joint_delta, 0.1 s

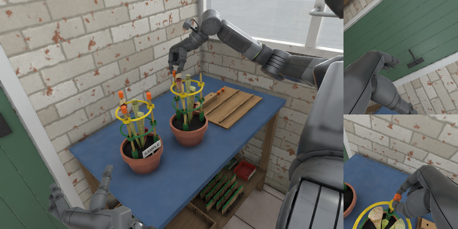R joints 70 44 -37 94 61 -84 48, 586 -230 310, 5 39 -92, 99 -12 1, 4, tips 15 33 125, 16 61 126, 7 44 74, -10 40 66, -21 39 60. L joints 0 6 25 140 31 -51 84, 448 305 304, 81 -57 8, -58 -81 10, 96, tips 15 12 123, 21 -106 124, 4 -106 125, -13 -107 122, -28 -104 102. Torso joints 267. Base. Camera 73 434 679, 53 -63 -56, -80 -59 -9

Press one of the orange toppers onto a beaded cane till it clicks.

R500500500500500500500496t500505498i501493497m500500499r500500499l500500499 B500500500
